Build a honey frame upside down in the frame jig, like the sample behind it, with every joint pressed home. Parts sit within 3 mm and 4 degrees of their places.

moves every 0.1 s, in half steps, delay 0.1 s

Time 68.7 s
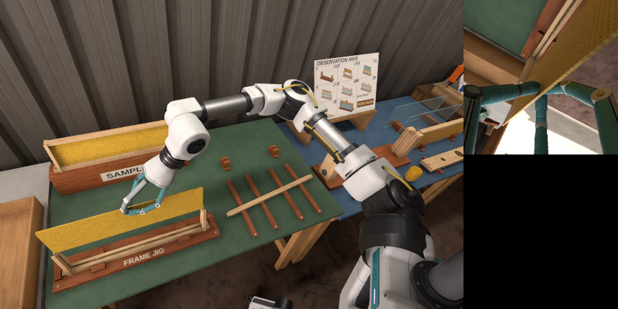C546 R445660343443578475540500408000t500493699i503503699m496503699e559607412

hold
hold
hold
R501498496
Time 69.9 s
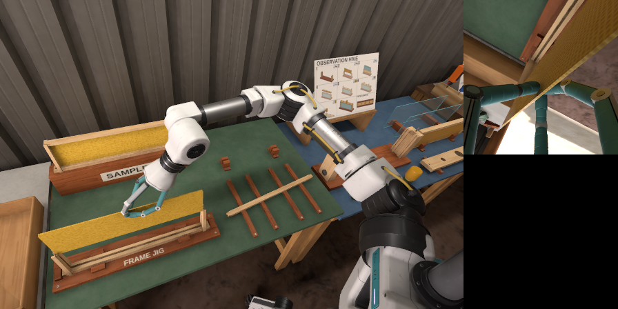C546 R445663343443579476539500408000t500493699i503503699m496503699e558608412

R502514498e503508504
R502512498e503508504
Re500508502
hold
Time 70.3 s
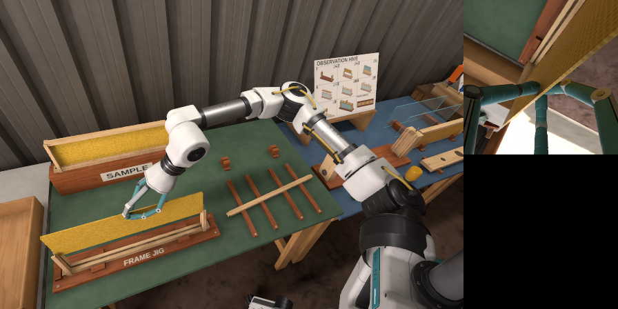C546 R445666343443579476539500408000t500493699i503503699m496503699e558609412

hold
hold
R501512496
R501530496
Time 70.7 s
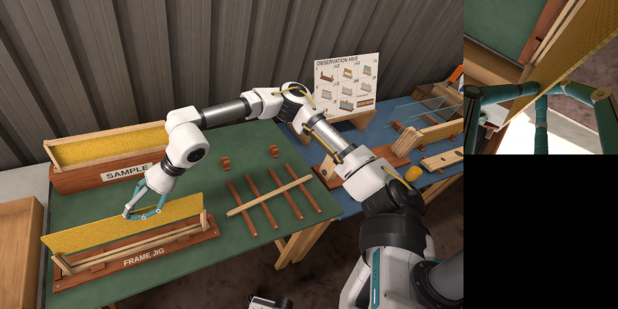C546 R445666343443579476539500408000t500493699i503503699m496503699e558609412

R502552498
R502562498
R502568498e499530504
R502568498e499532504
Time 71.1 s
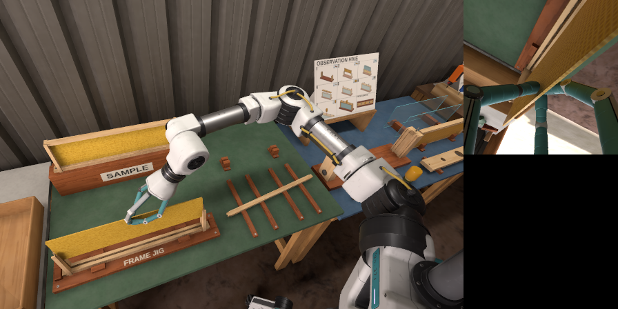C546 R445676343443579476539500408000t500493699i503503699m496503699e558613413

R503568495e498528502
R503564495
R504552497
R504542497
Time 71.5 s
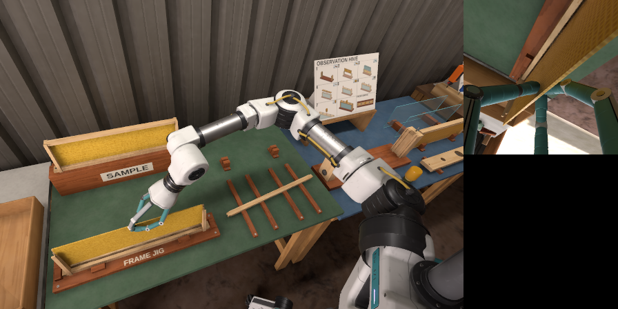C546 R445685342443578476539500408000t500493699i503503699m496503699e557616413

R502530498
R501524496
hold
R502508498
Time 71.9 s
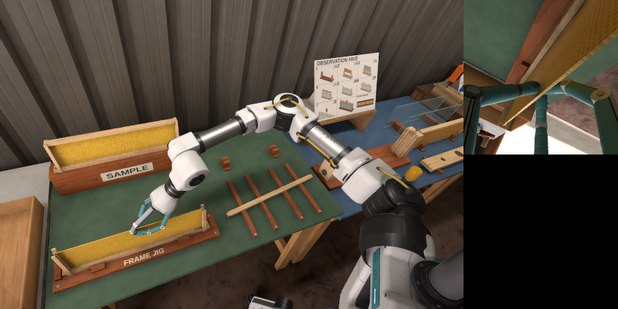C546 R445691342443579476539500408000t500493699i503503699m496503699e557619413

hold
hold
Rt500495499i506502501m495502501
Rt500496499
Rt500496498i506502500
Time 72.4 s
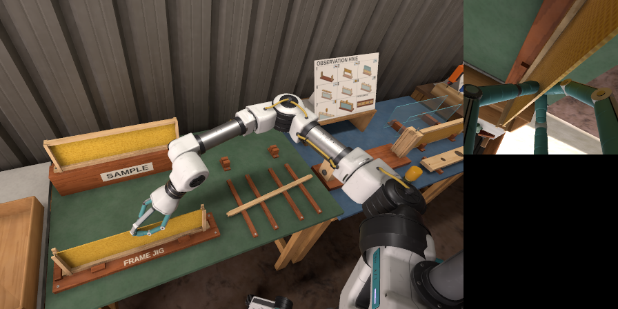C546 R445691343443578476539500408002t500490698i505504699m494504699e557620413

Rt500495498i504501500
Rt500492501
Rt500488503
Rt500487503
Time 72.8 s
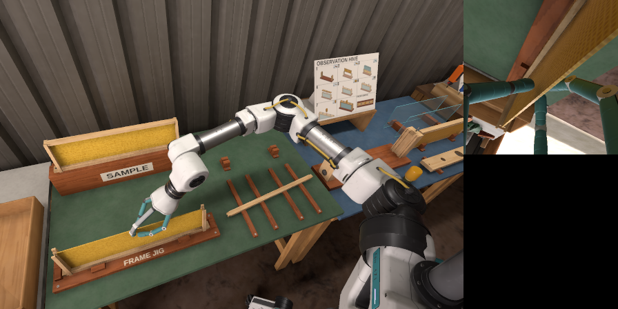C546 R445692343443579476539500408013t500482698i510505699m491505700e557620412

Rt500489501i499500500
Rt500491500
Rt500491500
Rt500491500
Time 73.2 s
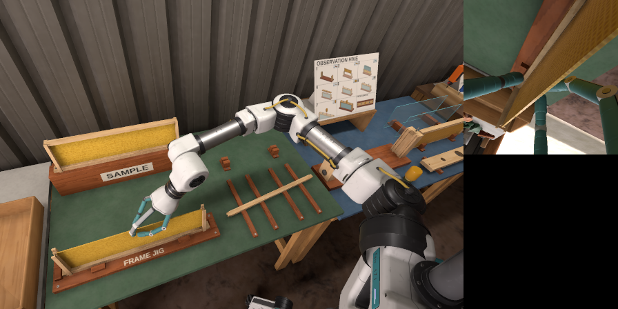C546 R445692343443579476539500408024t500466699i509505699m491505700e557620412

hold
hold
hold
R503492493
R506486491
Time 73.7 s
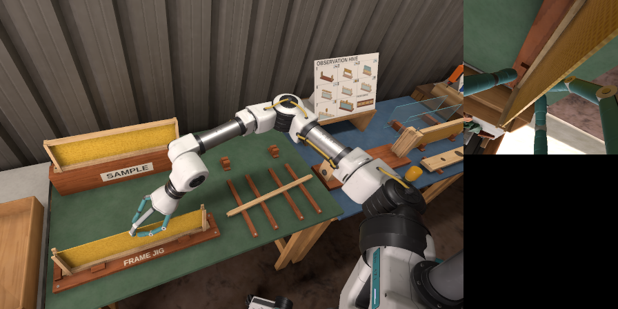C546 R445692343443579476539500408028t500460699i509505699m491505700e557620412

R509468492
R514452497
R531432510
R553420522
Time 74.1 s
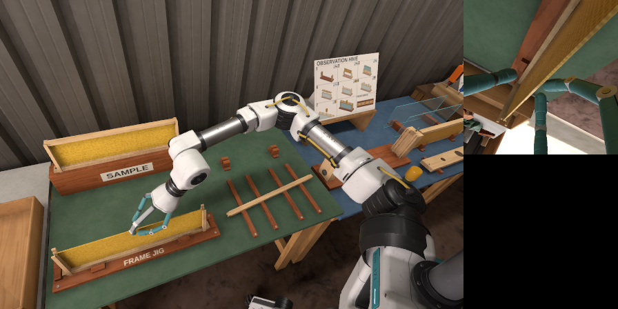C546 R446687342443578476539500408028t500460699i509505699m491505700e557618413

R585424538
R609438548502498498500e606474555
R625456557501496496500
R632470562
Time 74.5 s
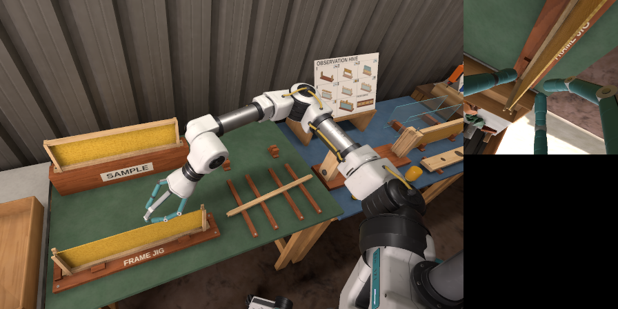C546 R459676349443579476539501408028t500460699i509505699m491505700e569613419

R635480563501494494500
R635488563503496493500
R635494563503494493500
R634500561
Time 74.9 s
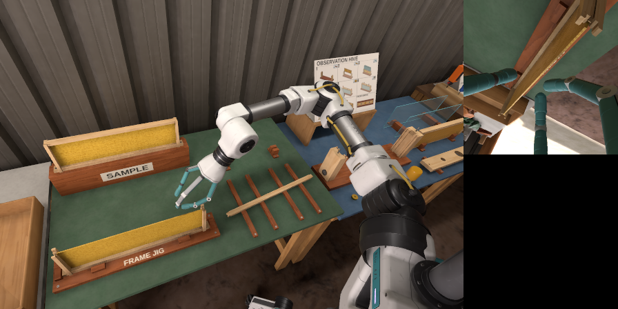C546 R481673359445580476541500409028t500460699i509505699m491505700e590614427

R635504563503496493500
R637508563503496493500
R635510563503496493500
R634514561501494494500
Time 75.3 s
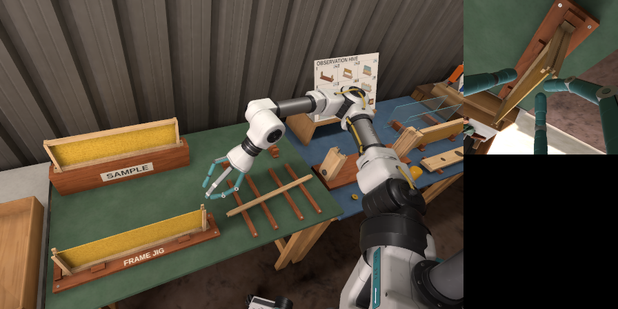C546 R503674370448582476543501410028t500460699i509505699m491505700e614618431

R634518561
R634524561501496494500
R632528562503496493500e660538444
R632530562503496493500
